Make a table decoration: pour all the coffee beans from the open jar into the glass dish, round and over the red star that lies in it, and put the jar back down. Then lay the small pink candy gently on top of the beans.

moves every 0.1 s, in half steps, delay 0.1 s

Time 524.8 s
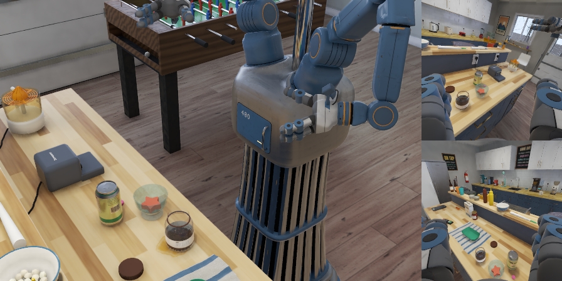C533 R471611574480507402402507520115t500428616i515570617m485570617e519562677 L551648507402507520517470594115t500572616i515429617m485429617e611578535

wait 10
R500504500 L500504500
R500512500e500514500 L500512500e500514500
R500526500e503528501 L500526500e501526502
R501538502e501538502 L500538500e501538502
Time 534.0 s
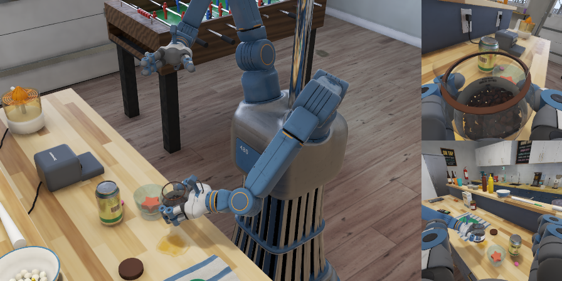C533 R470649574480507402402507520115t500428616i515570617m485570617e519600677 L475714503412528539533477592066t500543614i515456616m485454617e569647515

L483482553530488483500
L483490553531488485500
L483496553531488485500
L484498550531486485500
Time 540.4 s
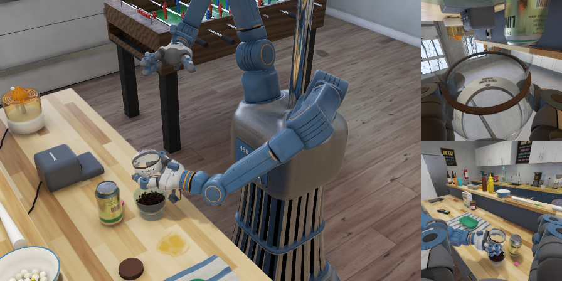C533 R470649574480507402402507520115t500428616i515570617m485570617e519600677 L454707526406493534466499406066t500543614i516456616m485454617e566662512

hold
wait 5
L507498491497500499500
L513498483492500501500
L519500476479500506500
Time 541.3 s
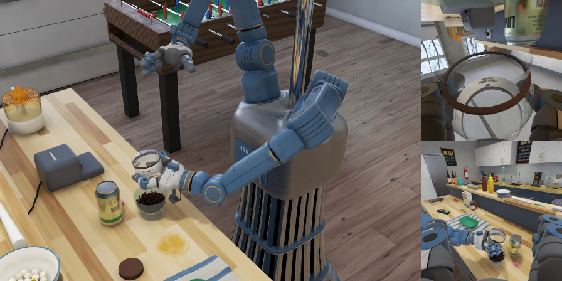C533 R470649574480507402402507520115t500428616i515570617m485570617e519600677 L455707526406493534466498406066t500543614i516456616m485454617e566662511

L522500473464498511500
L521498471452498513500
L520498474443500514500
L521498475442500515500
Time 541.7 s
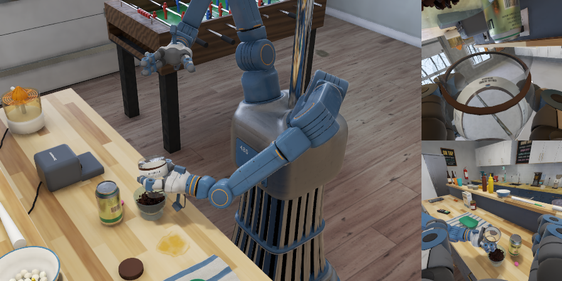C533 R470649574480507402402507520115t500428616i515570617m485570617e519600677 L459707520406496535468472410066t500543614i516456616m485454617e569660511

L521498475442500517500
L519498476442502517500
L519500476442504517500
L518500474442504517500
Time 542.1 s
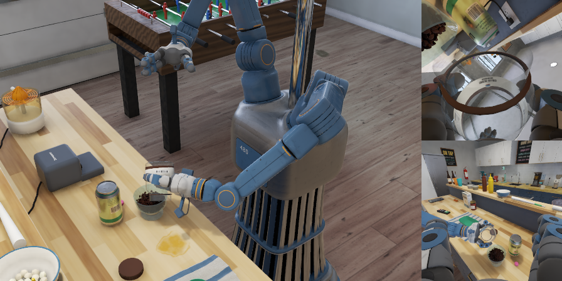C533 R471649574480507402402507520115t500428616i515570617m485570617e519600677 L464707514407501536473432432066t500543614i516456616m485454617e572657511

L520500474442504517500
L521500475442504517500
L519502476442504517500
L519506476442506517500
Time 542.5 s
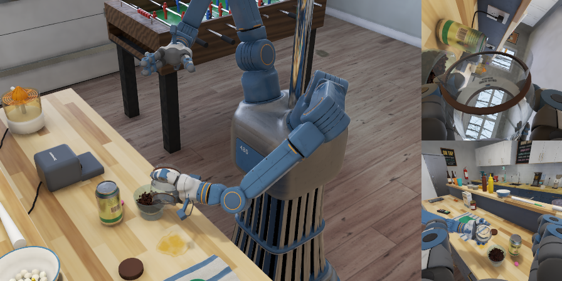C533 R470649574480507402402507520115t500428616i515570617m485570617e519600677 L468707509408506538482406470066t500543614i516456616m485454617e575656510

L519508476442506517500
L519510476443508518500
L518512479443510518500
L516516479445508518500
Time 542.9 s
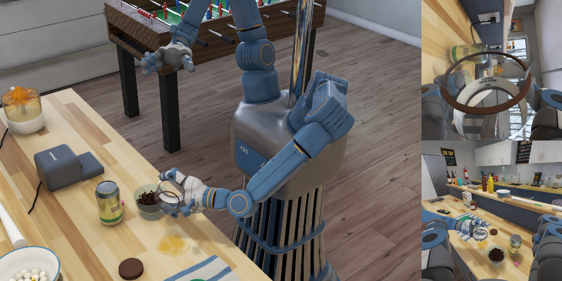C533 R470649574480507402402507520115t500428616i515570617m485570617e519600677 L472709503408511539495401515066t500543614i516456616m485454617e577656509

L514518480445508518500
L513522483442510517500
L512524487442512517500
L511526490445512518500
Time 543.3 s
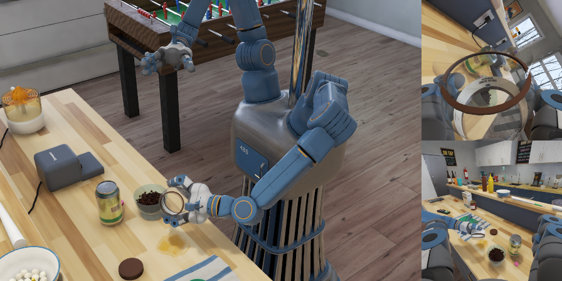C533 R470649574480507402402507520115t500428616i515570617m485570617e519600677 L475713499409516539510417555066t500543614i516456616m485454617e579659509

L507528491445512518500
L505530492443514518500
L504530494443514518500
L503530497445514520500
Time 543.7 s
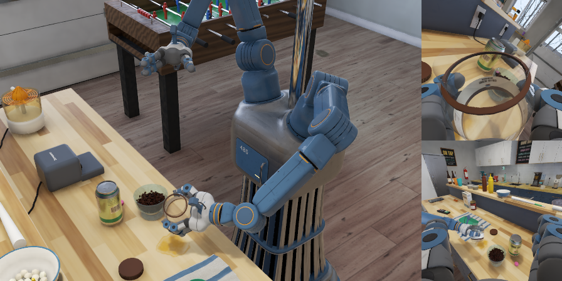C533 R471649574480507402402507520115t500428616i515570617m485570617e519600677 L477719496411521540526450583066t500543614i516456616m485454617e580663507

L503530497447516519500
L502542499452514515500
L502552499462510512500
L501552502479506507500
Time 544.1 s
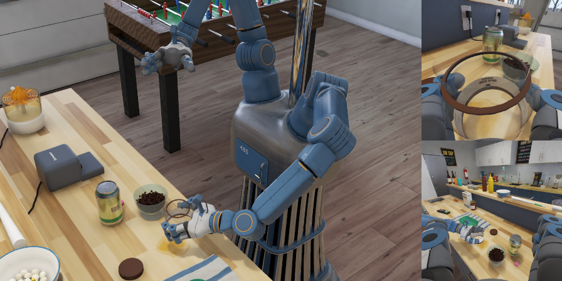C533 R471649574480507402402507520115t500428616i515570617m485570617e519600677 L478727496412525541540490591066t500543614i515456616m485454617e579669507

L501544502
L501530502
L500518500
hold
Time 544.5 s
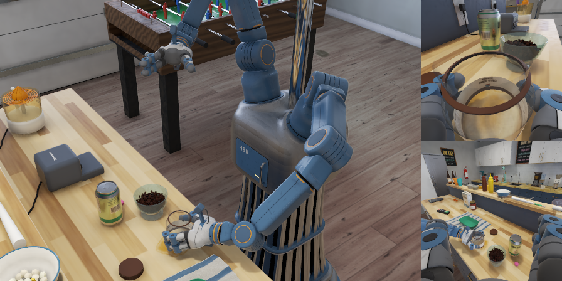C533 R470649574480507402402507520115t500428616i515570617m485570617e519600677 L478737496412526541542500591066t500543614i515456616m485454617e578677506

hold
hold
hold
hold
Lt500484496m499517497
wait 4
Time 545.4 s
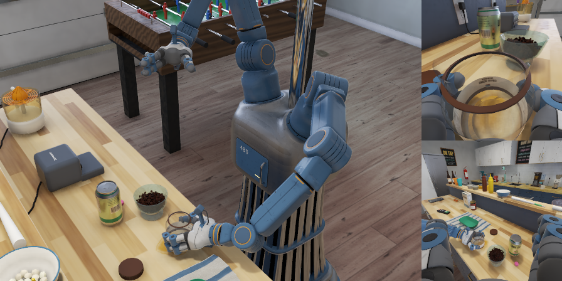C533 R471649574480507402402507520115t500428616i515570617m485570617e519600677 L478738496413526541542500591065t500543614i516456616m485453617e578678506

hold
hold
hold
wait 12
R495510498 Lt500486497i499513497m499516497
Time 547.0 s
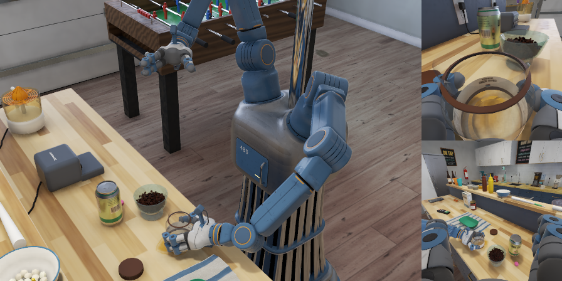C533 R471649574480507402402507520115t500428616i515570617m485570617e519600677 L478738496413526541542500591065t500543614i516456616m485453617e578678506

R487522494503498501500 L502500499t500494499i499506499m500507499
R478536491509492507500 Lt500501500i500500501m500500501
R473544491517486511500 Lt500501501i500499501m500499501
R473544491522480513500 Lt500501502i500499501m500499501
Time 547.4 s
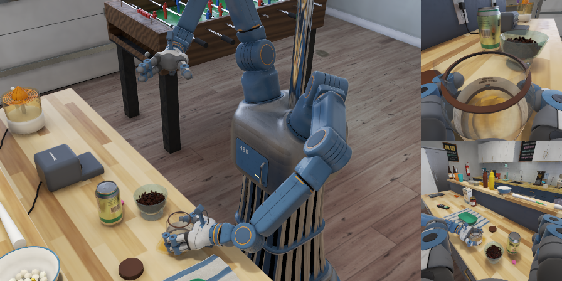C533 R467655573484511402401503516115t500428616i515570617m485570617e516600674 L478738496413526541542500591068t500544614i516455617m485452617e578678506

R477540489523478515500 Lt500501502i500499501m500498500
R477540489523478515500 Lt500503502i500497501m500497500
R478540491524478515500 Lt500512501i499490500m500490500
R476538492525480516500 L509498495t500518500i499485500m500487500
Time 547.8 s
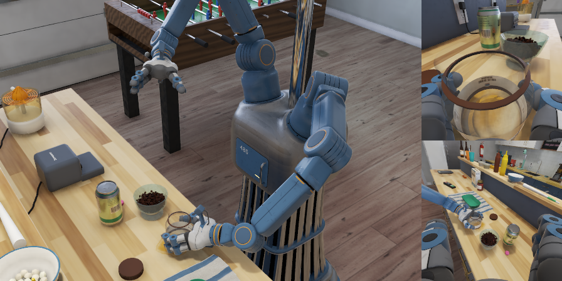C533 R462664570499527404400490499115t500428616i515570617m485570617e508603666 L478738496413526541542500591074t500547616i516452618m485450617e578678506

R478538491525480516500 L522494490t500517500i499484500m500485500
R480538490525478516500 L542488481t500512499m500490499
R479538488523478517500 L558482473t500507499
R477540489523478515500 L569470469i500497499
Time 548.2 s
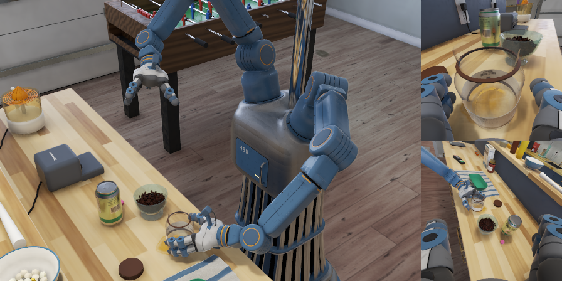C533 R456672568509545411404480480115t500428616i515570617m485570617e502605659 L484736493412526541542500591106t500564616i515437618m485436618e581676506

R478540491524478515500 L573456467m500499500
R478538491525480516500 L564438471
R478538491525480516500 L553424477
R478538491523478517500 L543426483
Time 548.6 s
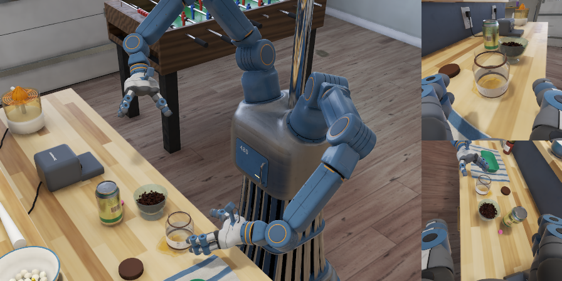C533 R451681566517562423412474460115t500428616i515570617m485570617e497610649 L499725486412526541542500591110t500567616i515435617m485434617e592667506

R478538491523478517500 L533436486
R479540488525478516500 L521454488
R479540488525478516500 L514472493
R481540488523478515500 L508486497
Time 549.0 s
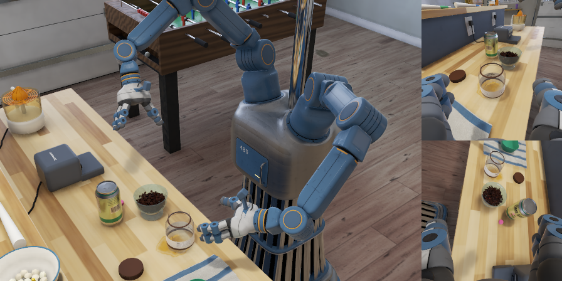C533 R446690563520577440424473440115t500428616i515570617m485570617e493615639 L505713483412526541542500591110t500567616i515435617m485434617e597657508

R481540490523480515500
R482540492525480516500
R483540489525478516500
R485542488523478517500
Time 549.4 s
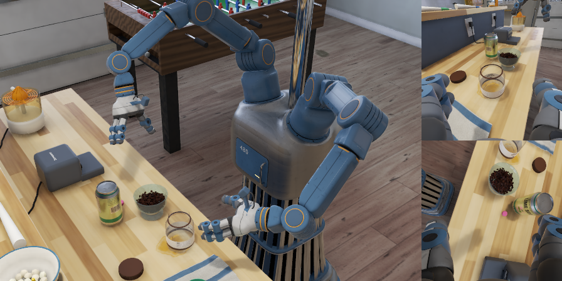C533 R442699561518589459438477425115t500428616i515570617m485570617e491622627 L506712483412526541542500591110t500567616i515435617m485434617e598656508

R485542488523478517500
R486542490523478517500
R488544490523478515500
R488544490524480515500
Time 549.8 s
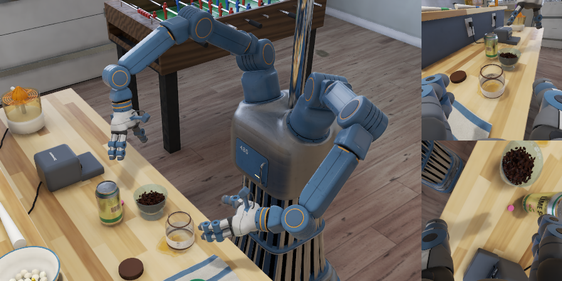C533 R438709558512597478455485412115t500428616i515570617m485570617e490631617 L506712483412526541542500591110t500567616i515435617m485434617e598656508

R488546490525480516500
R489556487523480515500
R488568485520482514500
R489576483512490509500
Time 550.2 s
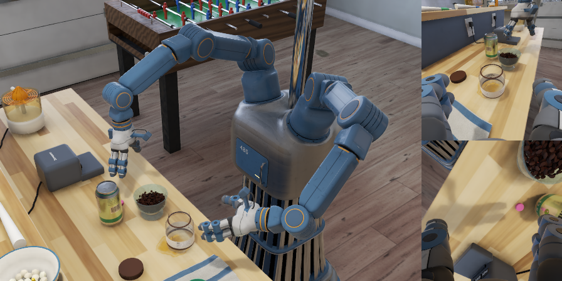C533 R436721556503600497470498404115t500428616i515570617m485570617e491642606 L506712483412526541542500591110t500567616i515435617m485434617e598656508

R491576482503496503500
R493558488
R498534494
R501514497
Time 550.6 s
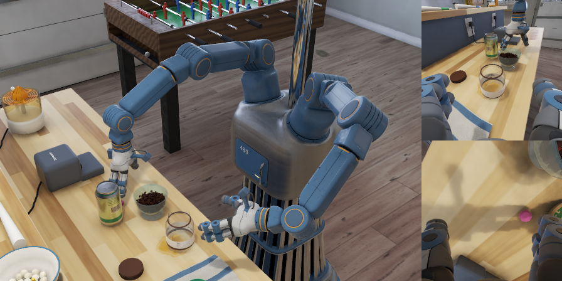C533 R434735552500600501474501404115t500428616i515570617m485570617e489656601 L506712483413526541542500591110t500567616i515435617m485434617e598656508

hold
hold
hold
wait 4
R499502496
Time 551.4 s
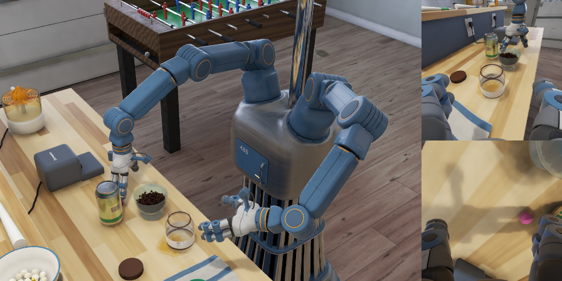C533 R434736552500600500474500404115t500428616i515570617m485570617e488658601 L506712483413526541542500591110t500567616i515435617m485434617e598656508

R497510492
R496522489
R496528489
R497524492
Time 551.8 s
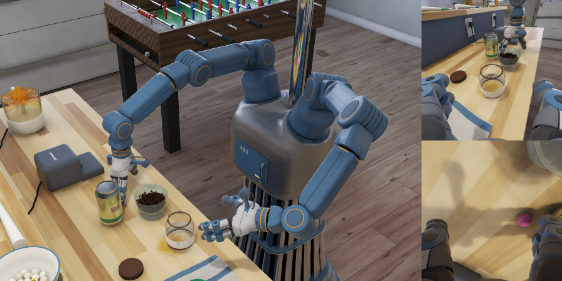C533 R433740550500600500474500404115t500428616i515570617m485570617e488662600 L506712483413526541542500591110t500567616i515435617m485434617e598656508

R501516497
R503508501
R501502502
hold
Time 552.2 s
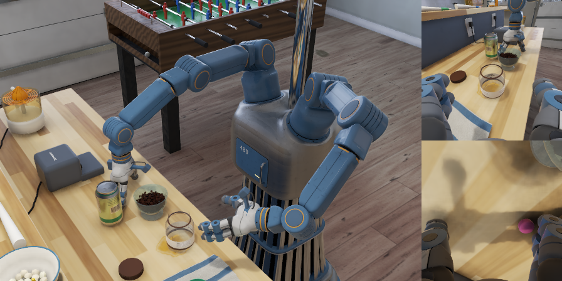C533 R433743549500600500474500404115t500428616i515570617m485570617e487667600 L506712483413526541542500591110t500567616i515435617m485434617e598656508

hold
R501502504t500501500i500497500m500497500
R503502508t500508500i500492500m500492500
R504500511t500512500i500488500m500488500
R505500515t500511500i500489500m500489500
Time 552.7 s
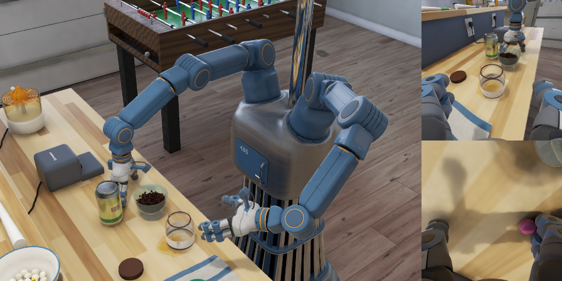C533 R433743551500600500474500404111t500432617i515565618m485565618e487665600 L506712483413526541542500591110t500567616i515435617m485434617e598656508

R507500519t500510499i500490499m500490499
R506498523t500510499i500490499m500490499
R507500525t500511500i500489500m500489500
R507500525t500511498i500488497m500488497
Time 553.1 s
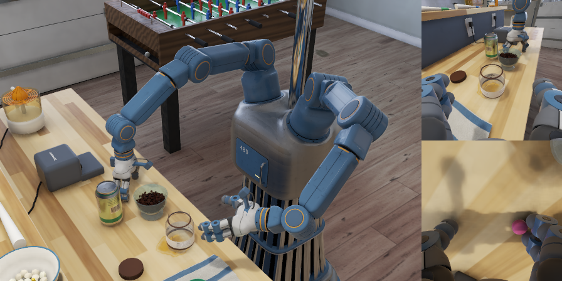C533 R434743555500600500474500404086t500445616i515553617m485553617e488659601 L506712483413526541542500591110t500567616i515435617m485434617e598656508

R508498523t500512496i500488496m500488496
R507498521t500512493i500488493m500488493
R505498515t500513493i500488494m500488494
R503500509t500502500i500498500m500498500
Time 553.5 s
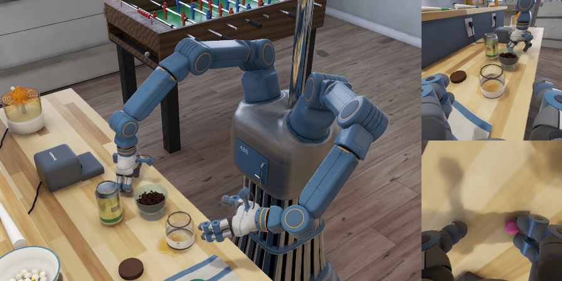C533 R436743560500600500474500404059t500458612i515540613m485540613e488653603 L506712483413526541542500591110t500567616i515435617m485434617e598656508

R501498502t500506499i500495499m500495499
R498498494t500503498i500496498m500496498
R497500486t500504498i500497499m500497499
R496500482t500507497i500495498m500495498
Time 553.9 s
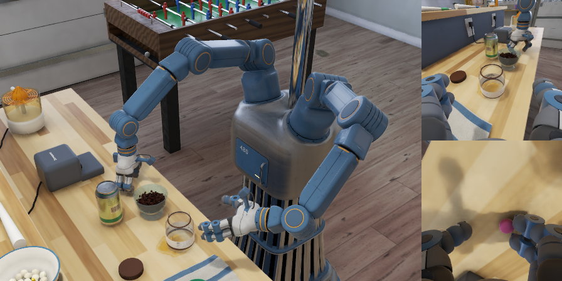C533 R436743559500600500474500404047t500464610i515534611m485534611e488653603 L506712483413526541542500591110t500567616i515435617m485434617e598656508

R495500481t500501499i500499499m500499499
R495500481
R494500479
R495500481
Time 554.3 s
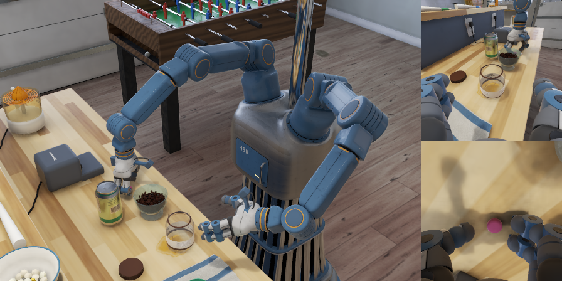C533 R434743555500600500474500404043t500466608i515532610m485532610e488658602 L506712483413526541542500591110t500567616i515435617m485434617e598656508

R497500486
R499502492
R501502496
hold
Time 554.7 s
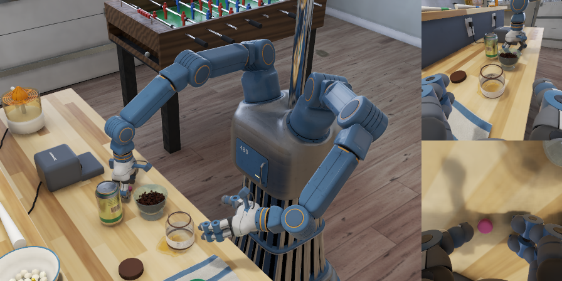C533 R434744552500600500474500404044t500466608i515533609m485533609e487662601 L506712483413526541542500591110t500567616i515435617m485434617e598656508

R500498500
hold
R501498502t500503500i500497500m500497500
R501500508t500505500i500495500m500495500
R503504514t500505500i500495500m500495500
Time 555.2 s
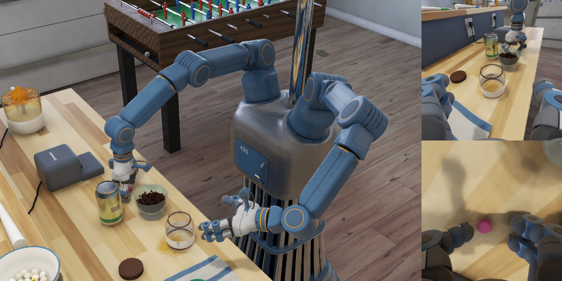C533 R434744552500600500474500404043t500467608i515532609m485532609e487663601 L506712483413526541542500591110t500567616i515435617m485434617e598656508

R506506517t500502499i500498499m500498499
R505508515t500506497i500496498m500496498
R503508508t500502500i500499500m500499500
R501508502t500504498i500497499m500497499
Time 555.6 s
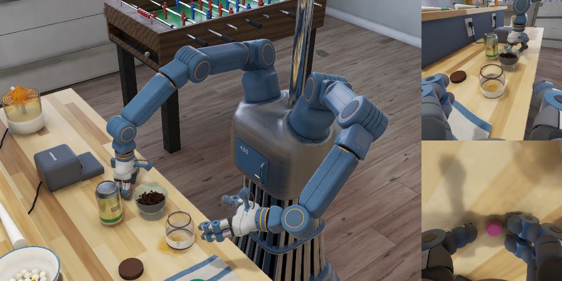C533 R434745555500600500474500404033t500472607i515528608m485528608e488659601 L506712483413526541542500591110t500567616i515435617m485434617e598656508

Rt500505498i500496499m500496499
Rt500499501i500500501m500500501
R501500502
hold
